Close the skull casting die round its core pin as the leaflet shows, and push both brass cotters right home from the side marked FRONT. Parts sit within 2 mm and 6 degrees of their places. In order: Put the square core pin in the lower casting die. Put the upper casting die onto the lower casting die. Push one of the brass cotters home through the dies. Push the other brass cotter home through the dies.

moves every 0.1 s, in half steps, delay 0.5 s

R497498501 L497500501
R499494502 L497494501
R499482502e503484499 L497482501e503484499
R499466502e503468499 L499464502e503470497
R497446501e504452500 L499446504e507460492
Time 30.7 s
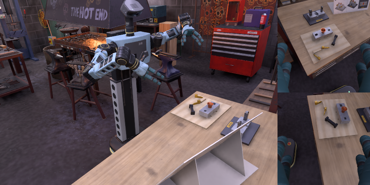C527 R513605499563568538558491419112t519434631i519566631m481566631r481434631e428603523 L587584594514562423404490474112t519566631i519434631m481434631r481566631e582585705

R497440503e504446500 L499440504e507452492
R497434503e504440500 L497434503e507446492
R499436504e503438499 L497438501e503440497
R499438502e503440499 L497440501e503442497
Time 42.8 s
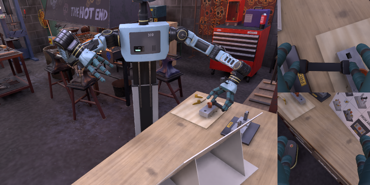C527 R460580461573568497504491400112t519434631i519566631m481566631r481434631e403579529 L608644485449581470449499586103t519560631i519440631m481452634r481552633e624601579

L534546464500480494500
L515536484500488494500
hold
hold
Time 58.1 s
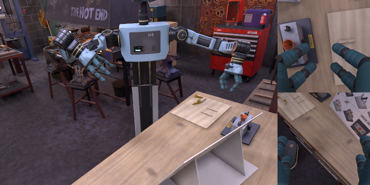C527 R460580461573568497504492400112t519434631i519566631m481566631r481434631e403579529 L611625502467591475444502583031t519522631i519474631m481477631r481522631e628593587

L442574619486522535500
L445584612487520532500
L451592597492516527500
L460596579494510519500
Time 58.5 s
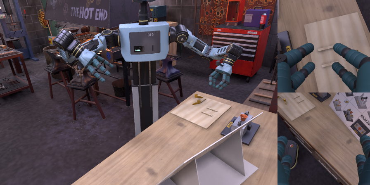C527 R460580462573568497504492400112t519434631i519566631m481566631r481434631e403579529 L602631519449581471453502588030t519523631i519477631m481477631r481523631e615610606

L472590554497506512500
L485574533
L493548517
hold
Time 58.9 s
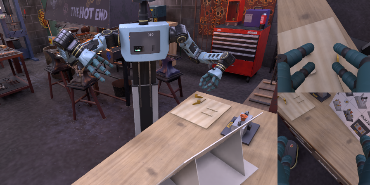C527 R460580461573568497504492400112t519434631i519566631m481566631r481434631e403579529 L594643537432568471462501593029t519523631i519477631m481477631r481523631e599616621

hold
L499502502
L499500502
hold
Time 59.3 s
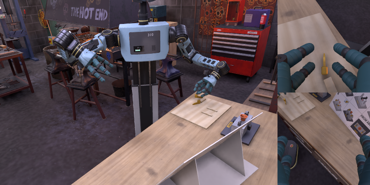C527 R460580461573568497504491400112t519434631i519566631m481566631r481434631e403579529 L590656543428564472464500593029t519523631i519477631m481477631r481523631e593617625

hold
hold
hold
L500500500
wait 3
L501512503
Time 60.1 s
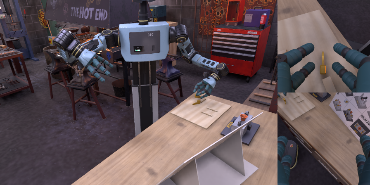C527 R460580461573568497504491400112t519434631i519566631m481566631r481434631e403579529 L590657543428564473465500594029t519523631i519477631m481477631r481523631e592617626

L501528503500498500500
L499542502
L499550502
L499546502501498498500
L499536502
L499522502
hold
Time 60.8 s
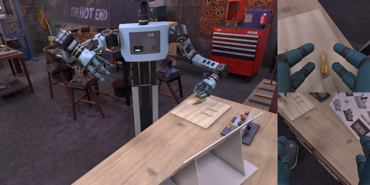C527 R460580461573568497504491400112t519434631i519566631m481566631r481434631e403579529 L590660543428564472464500593029t519523631i519477631m481477631r481523631e592618625

hold
hold
L499500502
hold
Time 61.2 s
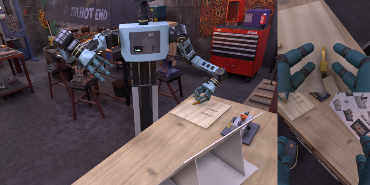C527 R460580461573568497504491400112t519434631i519566631m481566631r481434631e403579529 L590667543429564472463500593029t519523631i519477631m481477631r481523631e591619624

Lm500506501r500493501
Lm500513496r500487496
Lm500513496r500487496
Lm500513495r500487495
Lm500512495r500488495
Lm500512495r500488495
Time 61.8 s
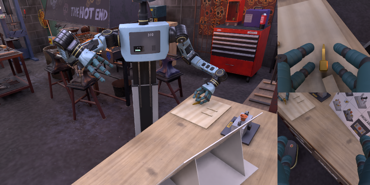C527 R460580461573568497504491400112t519434631i519566631m481566631r481434631e403579529 L590667543429565472463500593029t519523631i519477631m481479631r481520632e591619624

hold
hold
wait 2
L500476500500498500500
L501450496500492500500
